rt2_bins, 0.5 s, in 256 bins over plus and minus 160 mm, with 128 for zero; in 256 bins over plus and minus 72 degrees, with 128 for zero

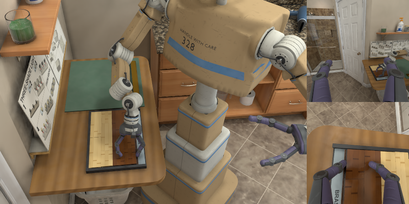R 435 -79 39, 38 24 -90, 73 -67 13, 55, tips 0 -36 146, 0 35 146. L 371 378 467, 65 -76 -7, -76 -65 2, 126, tips 0 75 146, 0 -74 147. Base. Camera 952 498 1119, -54 -46 -71, -66 75 1

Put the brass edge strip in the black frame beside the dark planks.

0 127 129 148 128 128 128 144 128 128 128 128 128 128 128 128 128 128 128 128 0 128 128 128 128 128 128 128 128 128
